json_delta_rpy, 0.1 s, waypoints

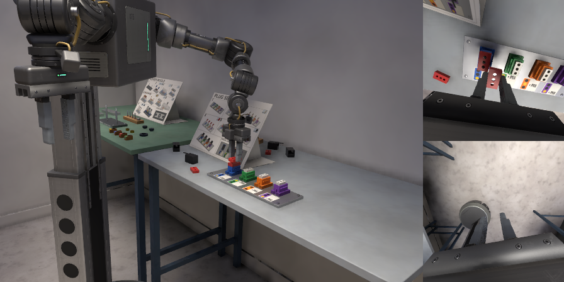R 202 -596 342, 0 1 -100, -44 -90 0, 28. L 448 146 88, 0 0 -100, 75 -67 0, 25. Base. Camera 570 -1163 503, -16 95 -26, 99 17 2

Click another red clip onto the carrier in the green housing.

{"right": {"position": {"x": -0.3, "y": 0.2, "z": 0.2}, "rotation": {"roll": 0.0, "pitch": -0.1, "yaw": 0.5}}, "left": {"position": {"x": 51.6, "y": -19.7, "z": -12.7}, "rotation": {"roll": -0.2, "pitch": -0.2, "yaw": -0.3}, "grip": 0.00}, "base": {"forward": 0.1, "left": 0.0, "turn_left": 0.0}}
